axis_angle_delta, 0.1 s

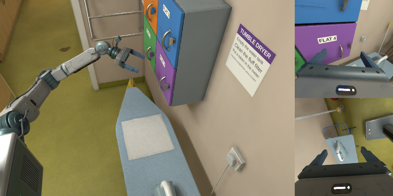R 445 -383 1277, 26 19 -95, -96 19 -22, 110. L 651 535 1346, 83 -48 -29, -50 -86 0, 110. Camera 458 -333 2043, 18 65 -74, 97 -25 1

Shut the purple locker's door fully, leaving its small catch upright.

done
